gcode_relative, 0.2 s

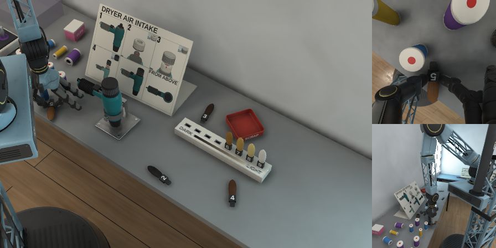R 193 372 33, 2 -1 -100, 98 -18 2, 20, tips 0 -24 175, 30 110 169, 0 19 178, -30 105 172. Base. Camera 343 -1031 1456, 17 63 -76, 97 -25 1

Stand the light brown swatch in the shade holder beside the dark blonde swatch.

G91 G1 X1.0 Y-4.6 Z3.1 A-1.4 B-0.4 C10.0 S5.1
